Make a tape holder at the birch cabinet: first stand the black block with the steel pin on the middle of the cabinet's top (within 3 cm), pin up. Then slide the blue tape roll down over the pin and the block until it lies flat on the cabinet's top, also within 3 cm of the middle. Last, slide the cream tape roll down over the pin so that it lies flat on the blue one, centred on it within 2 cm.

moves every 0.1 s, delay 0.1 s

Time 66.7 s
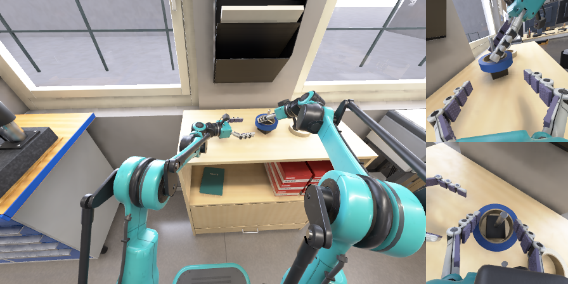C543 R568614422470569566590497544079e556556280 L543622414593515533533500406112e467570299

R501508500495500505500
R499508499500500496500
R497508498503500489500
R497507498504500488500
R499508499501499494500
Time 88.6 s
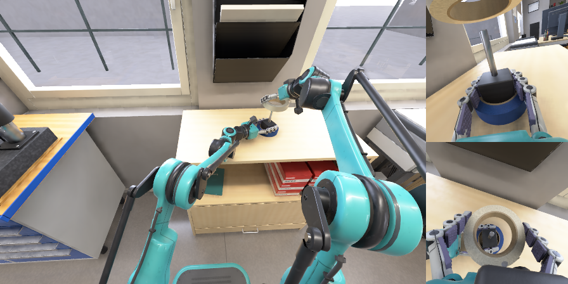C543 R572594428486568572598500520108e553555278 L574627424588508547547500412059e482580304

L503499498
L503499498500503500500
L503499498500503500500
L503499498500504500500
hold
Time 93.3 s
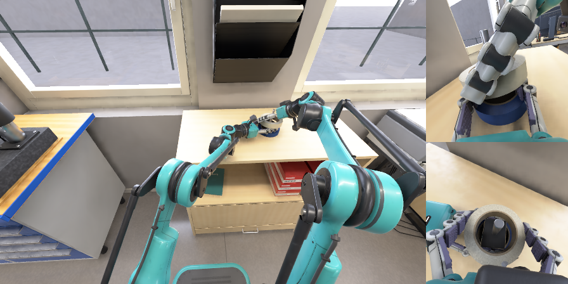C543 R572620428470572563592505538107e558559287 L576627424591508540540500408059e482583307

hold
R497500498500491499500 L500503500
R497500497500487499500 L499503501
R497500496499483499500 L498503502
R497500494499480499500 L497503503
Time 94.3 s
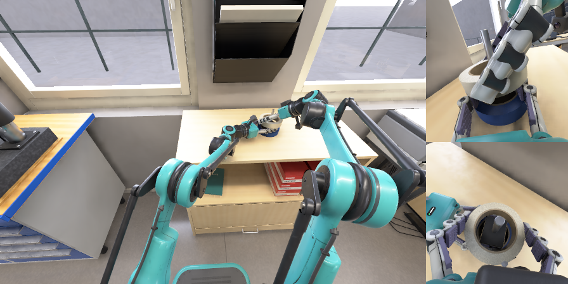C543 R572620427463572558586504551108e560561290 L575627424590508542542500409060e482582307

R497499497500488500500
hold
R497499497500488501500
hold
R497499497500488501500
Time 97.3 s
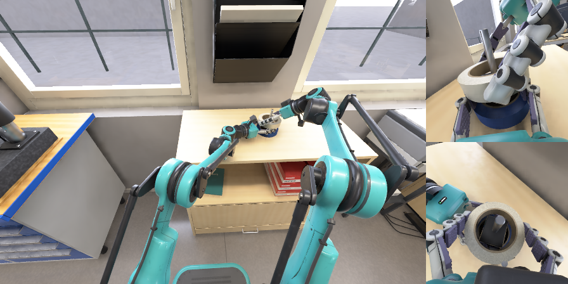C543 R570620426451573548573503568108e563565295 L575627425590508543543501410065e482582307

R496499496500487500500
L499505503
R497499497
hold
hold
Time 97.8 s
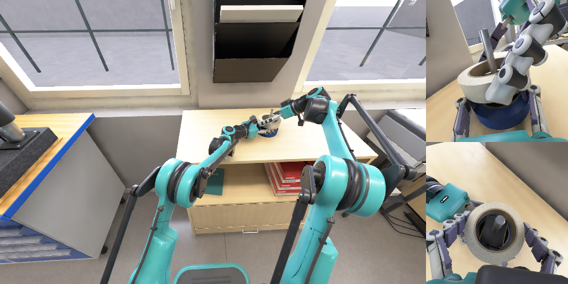C543 R569620426450573547571503570108e563565296 L575627425590508544544501410066e481582307

hold
hold
hold
R501500498500487500500 L496505503
R504501497500484501500 L493505502
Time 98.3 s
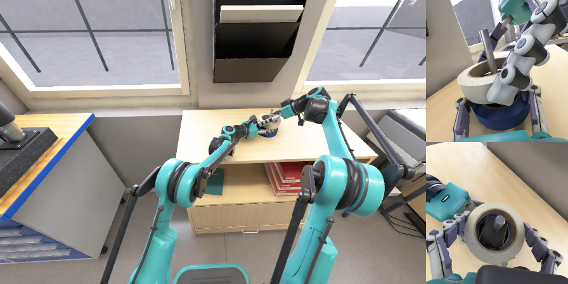C543 R569620426449573546570503572108e563566297 L575627425590508543543500410066e482582307

R505501497500483501500
R505501497500483500500 L493505502
R505501497500484500500
R505501498500485500500 L492505502
R505501498500485500500
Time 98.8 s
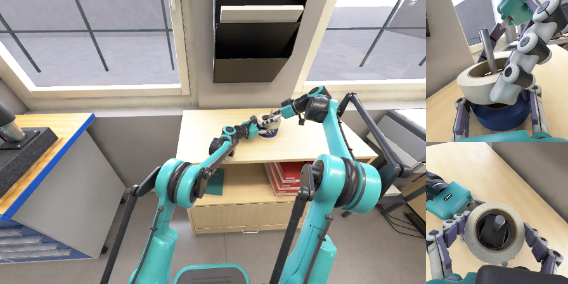C543 R569620425447573543566503575108e564567298 L575627425589508544545500410067e482582307

R505501498500485500500
R505501498500485500500
R505501498500485500500
R505501498500485500500
L491505503
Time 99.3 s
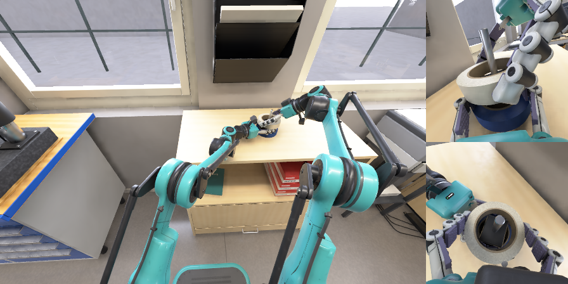C543 R569620425445573540562504578108e565568300 L575627425589508545545500411068e482582307

R506501498501486500500
R506501498501486500500
R506501498501485500500
L490505503
R506501498501486499500
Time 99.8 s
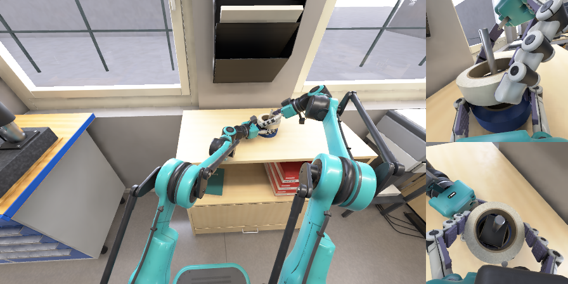C543 R568620425443573538560504580108e565569301 L575627425589508545545500411068e482582307

hold
hold
hold
hold
hold
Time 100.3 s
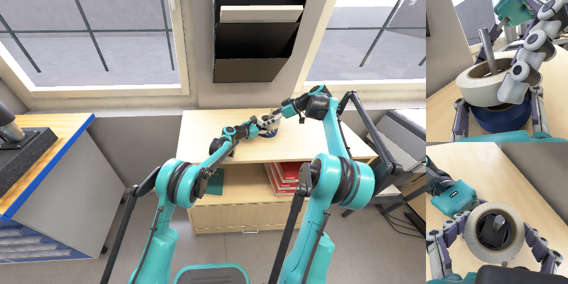C543 R568620425443573537558504582108e566570302 L575627425589508544545500410069e482582307

R505501497501488499500 L491504505
R503501494501488499500 L492504506
R501501492501487500500 L493504507
R499501490501487500500 L493503509
R499501490500488500500
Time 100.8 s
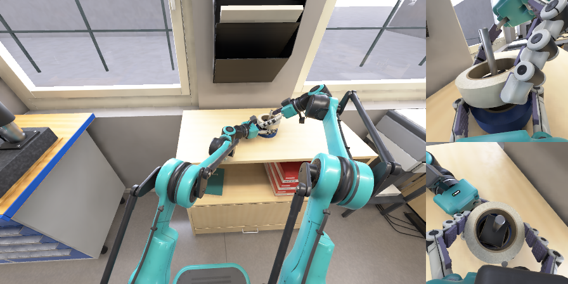C543 R568620424441573535555504584109e566570302 L575627424590508543543500410070e482582307

R499501490500489500500
R500501489500488499500
hold
R499502488503487501500 L494503510
R500503488507486502500
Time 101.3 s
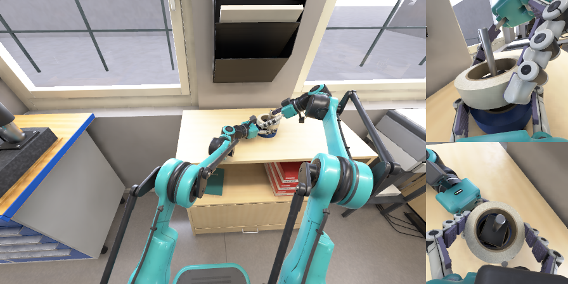C543 R567620423440573534552503585109e566571302 L575627424590508543543500410069e481582307

R500504487510486503500
R501505488511487503500
R502506489506490502500 L493503511500506500490
R502506489504490500500 L493503511500506500490
R502506489503490499500 L493503511500506500490
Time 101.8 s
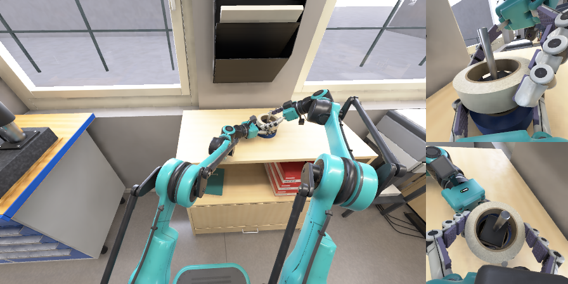C543 R567620422435566536546496589109e567570301 L575627424591508541541501409070e482582307

R502506489502490498500
R502506490502491498500
hold
hold
hold
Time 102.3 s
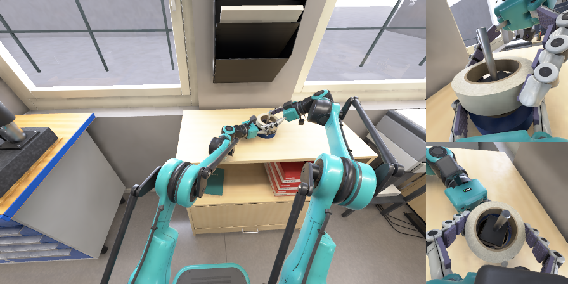C543 R566620422432565534542496591109e568571302 L575627424591509541541502409070e482583307

R502505493501496498500 L494502509499504499500
R502504496501497499500 L496502505499503499500
R501504498500499499500 L498501502499502499500
R500503500500500500500 L499501499499501499500
hold
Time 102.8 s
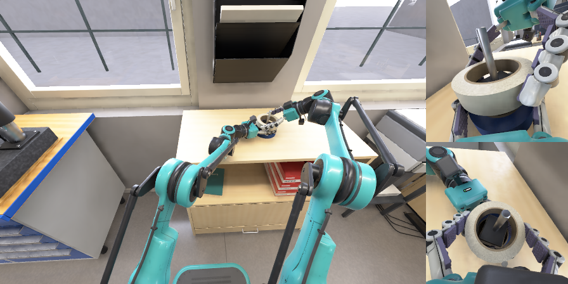C543 R566620422432565534542496591109e568571302 L575627424591509541541501409070e482582307

hold
R500503500
hold
hold
L499500499500500499540
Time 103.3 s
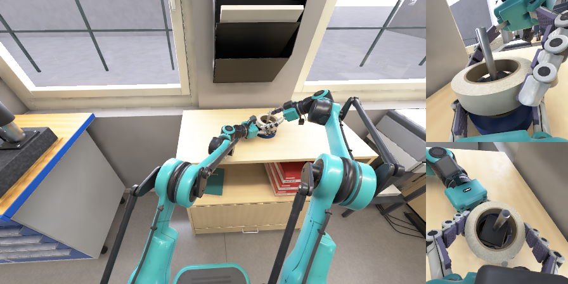C543 R566620422432565534542497591110e568571302 L575627423591509540540501409069e482582307

L499499499
hold
L500498497
hold
R500503501501500498500 L498498499
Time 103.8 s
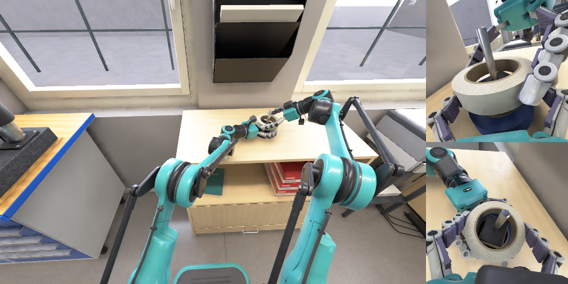C543 R566620421432565533542497591110e568571302 L575627423591509540540501408112e481582307

R500504501500500497500 L490498496500500500500
R500505500 L480498492
R500506500500500496500 L469499487
L461499484499500501500
R500507500499499496500 L453499481
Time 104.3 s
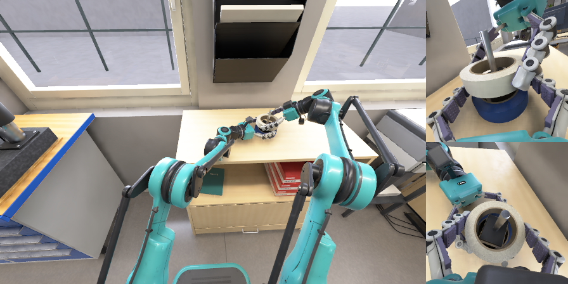C543 R566620421434567533542497591110e567571301 L568627420591509540540501409114e479579305

L449499478499501502500
L450496479499501502500
L455492481499501503500
L464488485498500504500
L472487489498500504500
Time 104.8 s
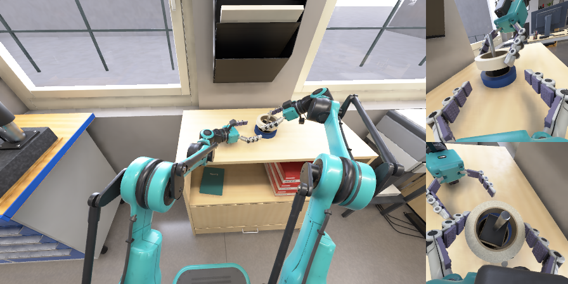C543 R567620421435569533543496590110e567571301 L549625412591512540540501408114e471570298

L483490493
hold
hold
hold
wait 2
L500499501
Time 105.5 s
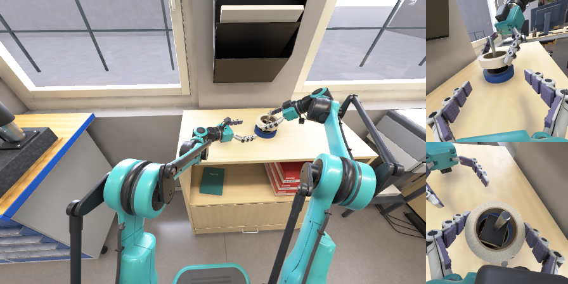C543 R567620422436569533543496590110e567571301 L544622409591515540540500408114e467566293

L500500502
hold
hold
hold
hold
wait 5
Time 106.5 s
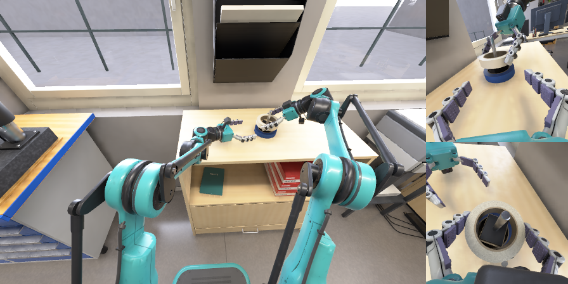C543 R567620421436569533543496590110e567571301 L544623410591515540540500408114e467566294

hold
hold
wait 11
R500502500500499500510
R499499500500500500500
R499498499
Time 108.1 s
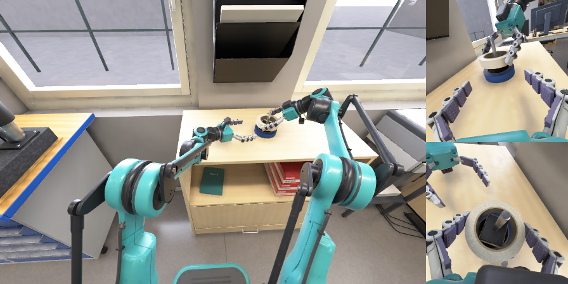C543 R567620421436569533543496590109e567571301 L544623410591515540540500408114e467566294

R499496499
hold
R499494498500500500500
R499486499498502500500
R500476498497505500500
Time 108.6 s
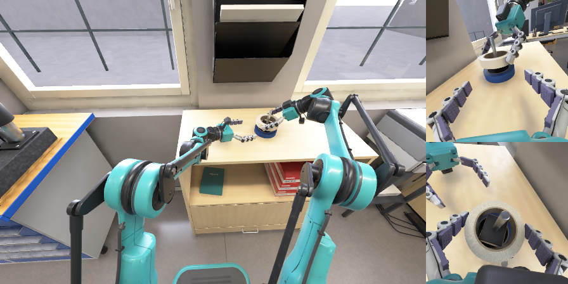C543 R566620421436569533543496590116e567570300 L543623409591515540540500408114e467566293

R501472497496508499500
R504475496497509499500
R505482496499509500500
R506488496500508500500
R504492496
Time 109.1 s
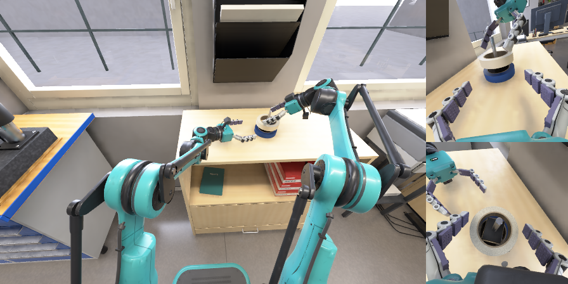C543 R568611420440571536551500586116e566568298 L543623409591515540540500408114e467566293

hold
L499498499
hold
hold
hold
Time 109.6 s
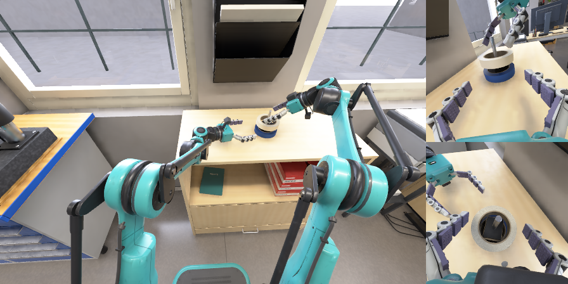C543 R569610420441571539555500583116e565566295 L543623409591515540540500408114e467566293

hold
R498499500500500500472
R497499501
hold
R498500500
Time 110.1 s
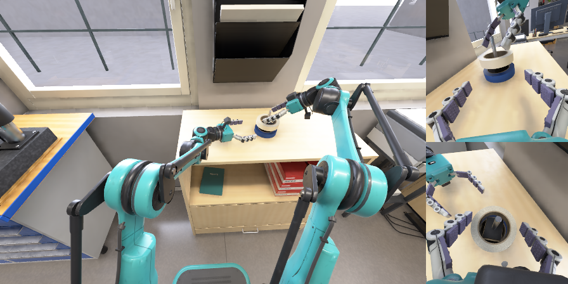C543 R569610420441571539555500583096e565566296 L543623409591515540540500408114e467566293

R499501499
R499504499
R499507499
R499509499
R499510499
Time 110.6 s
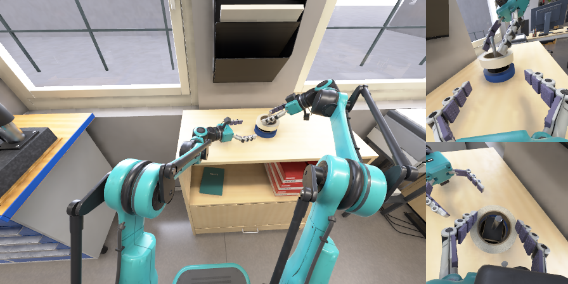C543 R568612420441571539555500583088e565566296 L543623409591515540540500408114e467566293

R499510498
R500511499
R500512500499500499500
R501512501494500502500
R501512501491500504497
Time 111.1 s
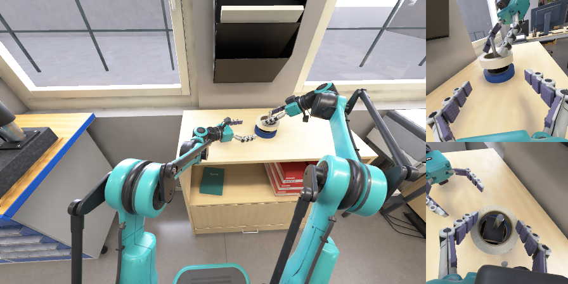C543 R569613421440570540555501583090e566567297 L544623410591515540540500408114e467566294

R501512500495500501500
R500512499501500497500
R499513498506500493500
R499512499508500491500
R500512500503500495500
